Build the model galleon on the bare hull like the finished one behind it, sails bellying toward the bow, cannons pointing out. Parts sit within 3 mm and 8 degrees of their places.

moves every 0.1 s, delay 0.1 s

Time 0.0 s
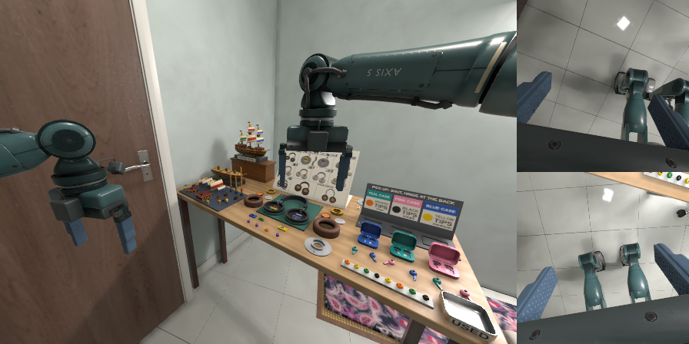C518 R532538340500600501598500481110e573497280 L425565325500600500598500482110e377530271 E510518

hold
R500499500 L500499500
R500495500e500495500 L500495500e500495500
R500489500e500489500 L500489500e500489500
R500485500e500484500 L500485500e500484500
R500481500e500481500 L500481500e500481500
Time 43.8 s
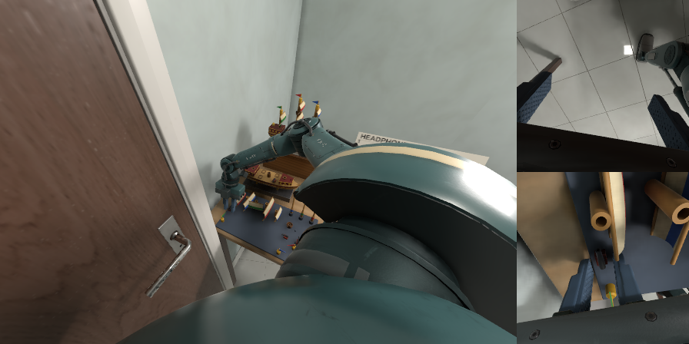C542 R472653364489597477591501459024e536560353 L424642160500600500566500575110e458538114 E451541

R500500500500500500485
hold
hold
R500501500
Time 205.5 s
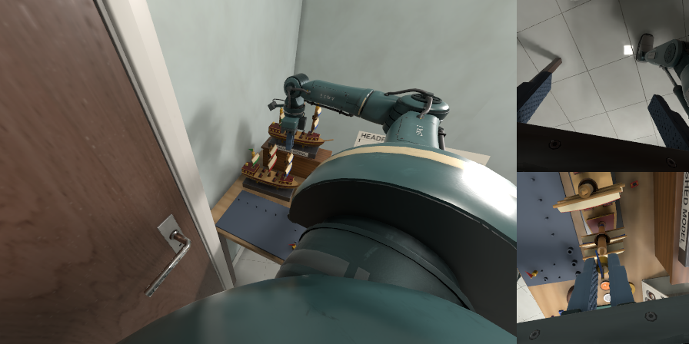C542 R533593392501600500542499591013e584541339 L424640160500600500566500575110e458537114 E451541

hold
hold
R501502499500500501500
R501504499
R501505499501500500500
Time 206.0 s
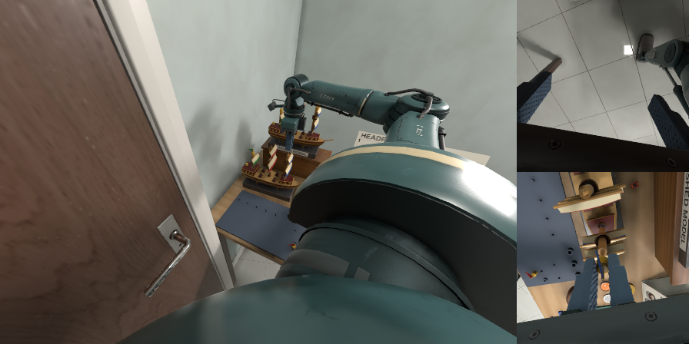C542 R533593392501600500541499591013e585540338 L424640160500600500566500575110e459537114 E451541

R500505500
R500505500
R500505500
R499505500
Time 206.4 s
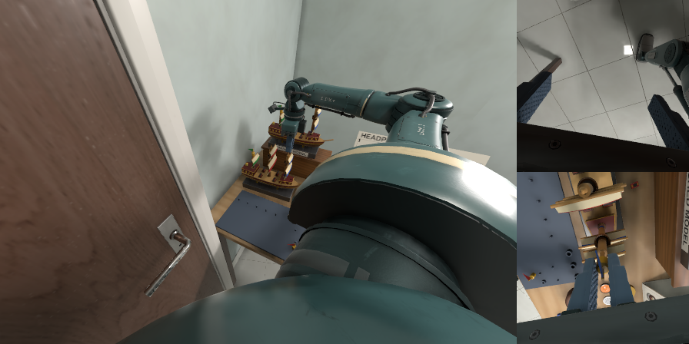C542 R533596392501600501541499591013e585540338 L424640160500600500566500575110e458537114 E451541

R499505501
R500506500
R500506500
R500505500
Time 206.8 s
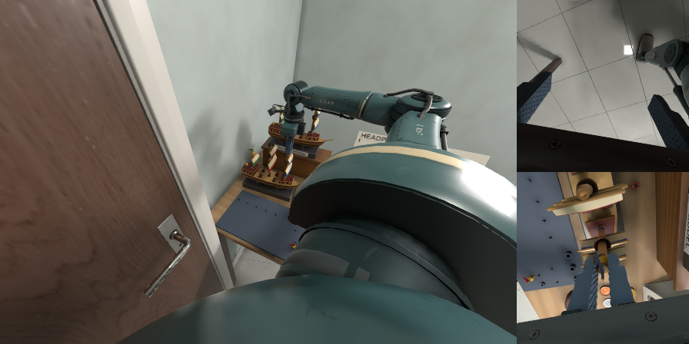C542 R533598392501600501541499591013e585540338 L424640160500600500566500575110e458537114 E451541

R500505500
R500505500
R500505500
hold
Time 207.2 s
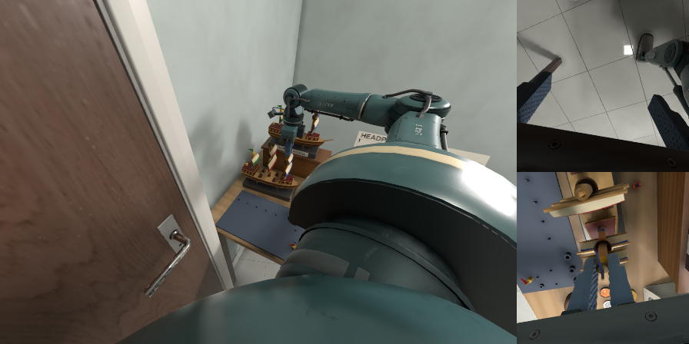C542 R533600392501600501541499591013e585540338 L424640160500600500566500575110e458537114 E451541

R500500500
hold
hold
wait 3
R498500501
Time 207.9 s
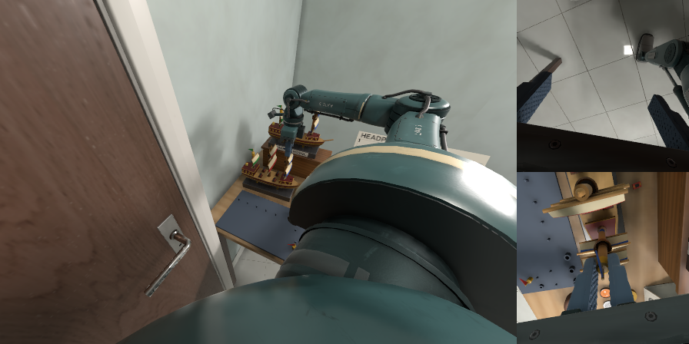C542 R533600392501600501541499591013e585541338 L424640160500600500566500575110e458537114 E451541

R496500502
R497500502
hold
R501500499
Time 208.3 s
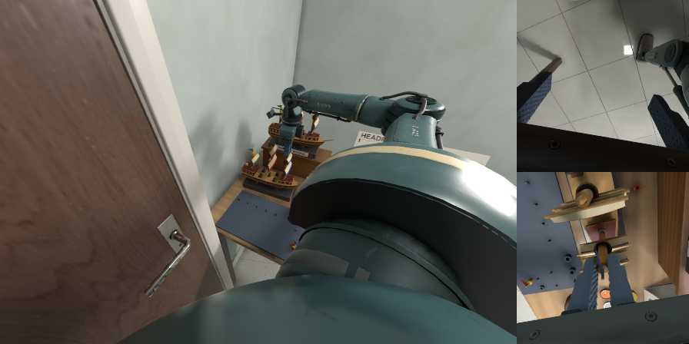C542 R532600393501600501541499591013e584542339 L424640160500600500566500575110e459537114 E451541

R502500499
R502500499
R501500499500500500510
R500500500500500500508
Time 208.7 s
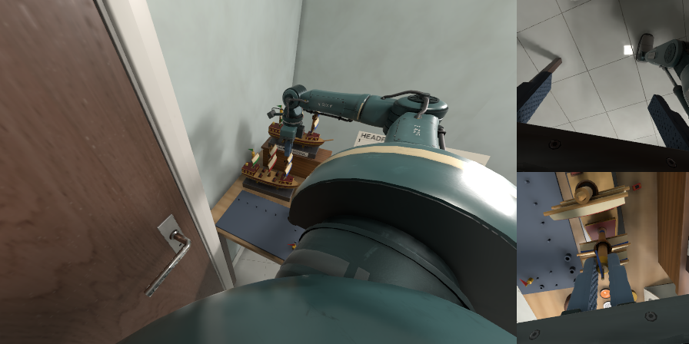C542 R532600392501600501541499591013e584541339 L424640160500600500566500575110e458537114 E451541

R500500500
hold
R500499500
R500492500
R500483500500499500500
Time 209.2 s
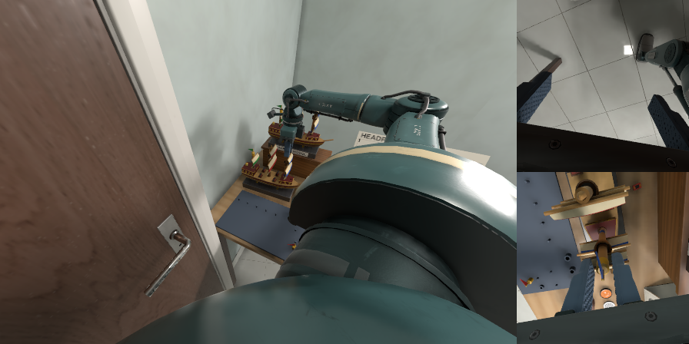C542 R532600392501600501541499591021e584541338 L424640160500600500566500575110e458537114 E451541

R500474500500494500500
R500470498500487500500
R501477492500478500500
R501488485500471500505
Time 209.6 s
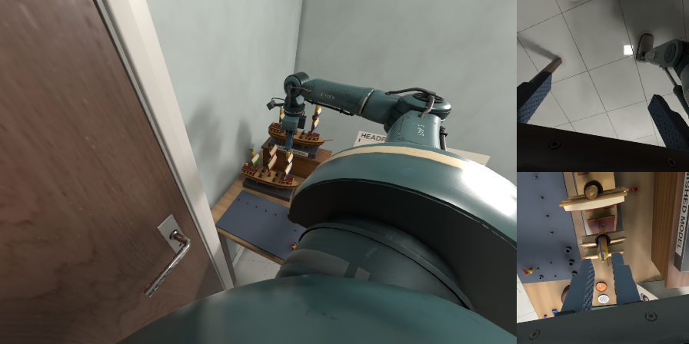C542 R532590392501600501532499595021e585540338 L424640160500600500566500575110e459537114 E451541

R500501480500468500500
R500511478499467500500
R501516478499468500500
R501517478500468500500
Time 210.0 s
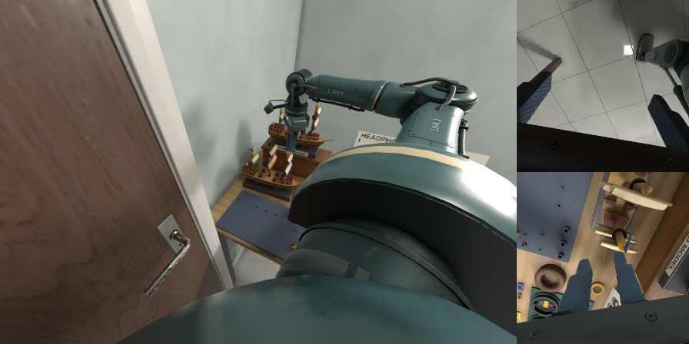C542 R533589384501600502485499599026e589534334 L424641160500600500566500575110e458537114 E451541

R501516478500468500500
R501516478499467500500
R501516479499468500500
R501516478500468501500
